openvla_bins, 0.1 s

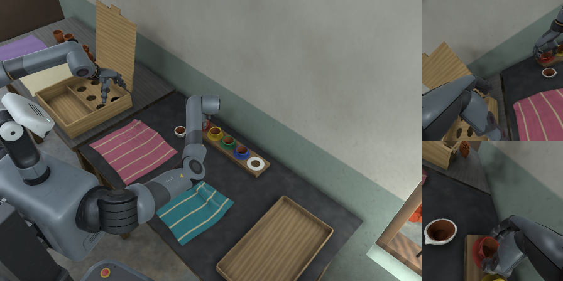R -36 -85 1582, 0 68 73, -16 -72 68, 45, tips 18 16 124, 26 79 125, 6 77 124, -15 72 121. L -401 -198 1425, 0 68 73, -45 65 -61, 96, tips 17 13 122, 29 -106 123, 6 -107 125, -18 -107 121. Base. Camera 1945, 0 -68 -73

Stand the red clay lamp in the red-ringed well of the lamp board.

128 128 128 128 128 128 83 128 124 128 128 130 128 128 130 128 128 128 128 128 128 128 128 128 128 255 128 128 128 128 128 128 128 128 128 128 128 128 128 128 128
